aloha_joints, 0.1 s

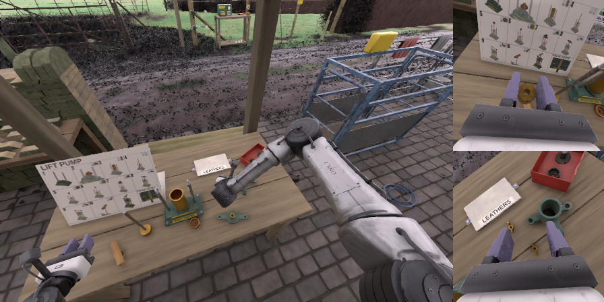R joints 84 44 -123 111 33 -92 -42, 505 -331 886, 45 -61 -65, -80 -60 0, 60. L joints 76 51 -106 104 -13 -32 -79, 618 211 952, 85 -37 -37, -39 -92 0, 30. Torso joints 372. Base. Camera 219 -53 1521, 50 -45 -74, -66 -75 0
[1.318, 0.892, -1.855, 1.812, -0.235, -0.550, -1.382, 0.32, 1.466, 0.765, -2.153, 1.932, 0.576, -1.608, -0.731, 0.64, 0.372, 0.000, 0.000, 0.000]

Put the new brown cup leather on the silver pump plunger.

[1.318, 0.893, -1.855, 1.812, -0.236, -0.550, -1.381, 0.29, 1.426, 0.624, -2.172, 1.979, 0.497, -1.709, -0.683, 0.64, 0.373, 0.000, 0.000, 0.000]
